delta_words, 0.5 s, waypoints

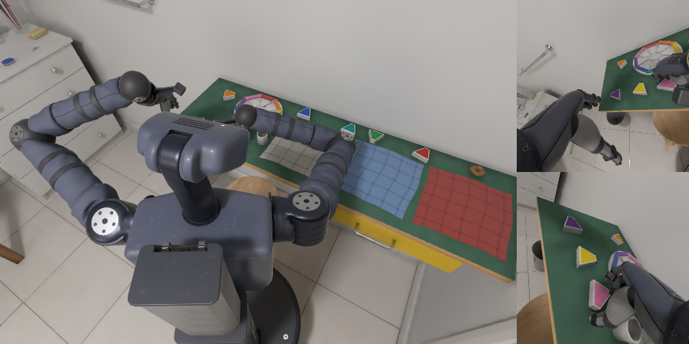R -104 788 769, 0 100 4, -23 -4 97, 44, tips 15 7 124, 15 87 125, 6 43 75, -10 40 66, -21 39 60. L -306 612 689, 0 100 0, 1 0 -100, 96, tips 15 12 123, 21 -106 124, 4 -106 125, -13 -107 122, -28 -104 102. Base. Camera 1643, -4 80 60, 100 5 0

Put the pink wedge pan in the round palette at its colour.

R right 1 down 5 tipaway 0 close 2t500502500i500498500m500500500r500500500l499500500 L right 0 B500500500
